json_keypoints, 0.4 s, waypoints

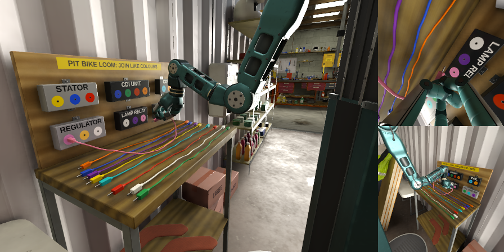R 545 -174 82, 72 -21 -66, 64 -18 75, 24, tips 0 29 105, -13 -7 131, -15 9 153. Base. Camera 203 560 267, 25 -93 -27, -97 -25 -2
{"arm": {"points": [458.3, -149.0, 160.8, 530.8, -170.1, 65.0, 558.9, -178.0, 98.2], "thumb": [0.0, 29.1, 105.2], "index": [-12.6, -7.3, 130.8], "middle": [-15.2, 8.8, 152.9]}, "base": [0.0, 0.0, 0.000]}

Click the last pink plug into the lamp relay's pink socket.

{"arm": {"points": [482.8, -153.3, 159.2, 560.5, -174.8, 69.1, 579.0, -179.7, 90.9], "thumb": [0.0, 29.1, 105.5], "index": [-10.6, -6.3, 134.4], "middle": [-2.4, 1.6, 145.5]}, "base": [-0.1, 0.0, 0.000]}
